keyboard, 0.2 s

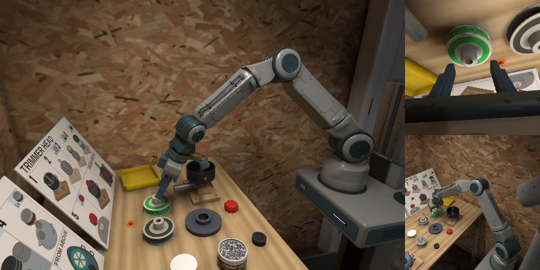R -132 423 654, -44 90 -1, 2 0 -100, 54. Base. Camera 1341, 0 34 94, 100 0 0

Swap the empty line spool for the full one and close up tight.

> a4 f7 w2
